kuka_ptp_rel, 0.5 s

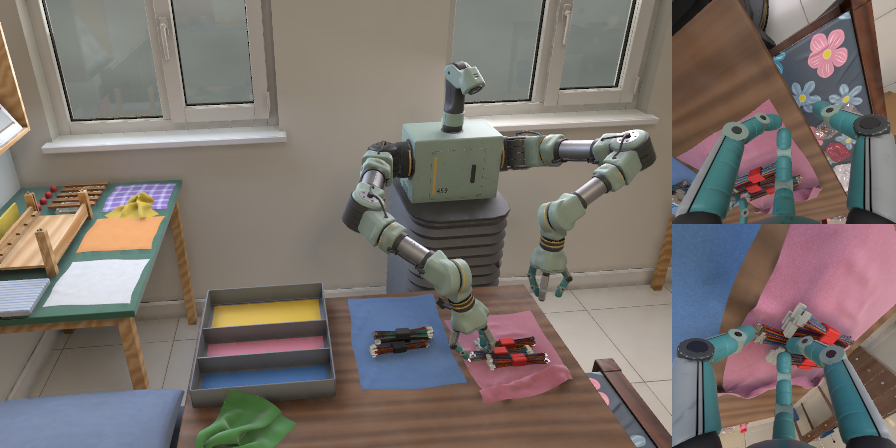R joints 93 23 -110 71 -79 67 108, 597 -68 38, -1 41 -91, -2 91 41, 29, tips 0 -45 147, 10 6 147, -10 6 147. L joints 113 31 -125 115 -101 72 145, 445 153 69, 0 0 -100, 1 100 0, 29, tips 0 44 147, 10 -6 146, -10 -6 147. Torso joints 241. Base. Camera 1656 -542 973, -88 10 -47, 12 99 -2

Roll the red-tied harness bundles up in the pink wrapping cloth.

R: PTP_REL {A1 0.02, A2 -1.55, A3 0.13, A4 -0.30, A5 -0.18, A6 -0.33, A7 1.49}
R: GRIP(30.0)
L: GRIP(29.3)
